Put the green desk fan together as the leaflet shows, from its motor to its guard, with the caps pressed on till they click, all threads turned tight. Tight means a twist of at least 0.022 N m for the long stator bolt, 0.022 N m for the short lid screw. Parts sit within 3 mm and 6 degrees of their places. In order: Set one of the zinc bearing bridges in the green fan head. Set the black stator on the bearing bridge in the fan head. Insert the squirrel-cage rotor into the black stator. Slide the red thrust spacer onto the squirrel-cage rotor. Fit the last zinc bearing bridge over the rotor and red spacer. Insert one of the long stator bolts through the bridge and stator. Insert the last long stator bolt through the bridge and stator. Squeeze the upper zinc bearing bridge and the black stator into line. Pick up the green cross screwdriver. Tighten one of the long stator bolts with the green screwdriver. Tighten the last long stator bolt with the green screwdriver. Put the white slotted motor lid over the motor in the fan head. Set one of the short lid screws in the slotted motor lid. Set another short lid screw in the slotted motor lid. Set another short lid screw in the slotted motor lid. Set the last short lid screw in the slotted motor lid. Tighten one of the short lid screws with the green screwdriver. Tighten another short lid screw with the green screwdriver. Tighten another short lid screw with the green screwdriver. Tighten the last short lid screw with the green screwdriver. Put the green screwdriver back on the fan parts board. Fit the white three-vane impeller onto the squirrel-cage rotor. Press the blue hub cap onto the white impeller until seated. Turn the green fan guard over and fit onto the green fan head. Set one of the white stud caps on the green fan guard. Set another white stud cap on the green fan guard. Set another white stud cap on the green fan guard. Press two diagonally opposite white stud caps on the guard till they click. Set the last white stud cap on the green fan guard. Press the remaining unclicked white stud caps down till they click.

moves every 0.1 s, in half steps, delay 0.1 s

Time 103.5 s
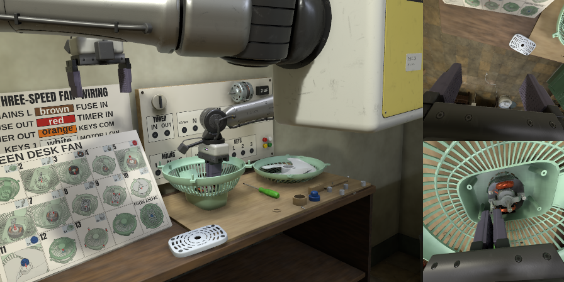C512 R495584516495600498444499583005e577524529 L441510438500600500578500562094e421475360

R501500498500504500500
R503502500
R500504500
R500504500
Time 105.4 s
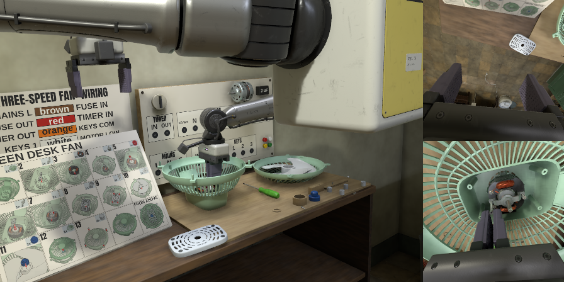C512 R495584516495600498445499583005e577524529 L441509438500600500578500562094e421475360

hold
R498502499
hold
hold
R500500500
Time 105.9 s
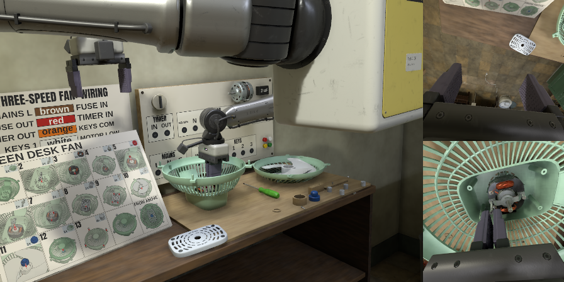C512 R495584516495600498446499584005e577524529 L441509438500600500578500562094e421475360

R500498500
R500498500500498500500
R500498500500496500500
R500502500
R500504500
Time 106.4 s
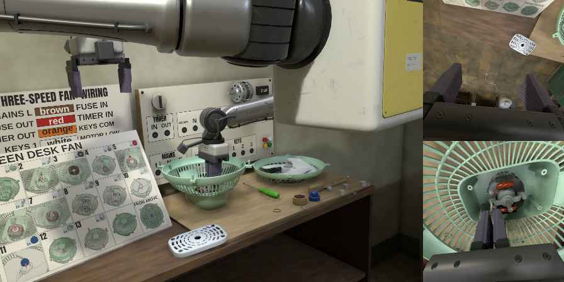C512 R495584516495600498445499583005e577524529 L441509438500600500578500562094e421475360

hold
hold
R501500498
R501498498
R502498501
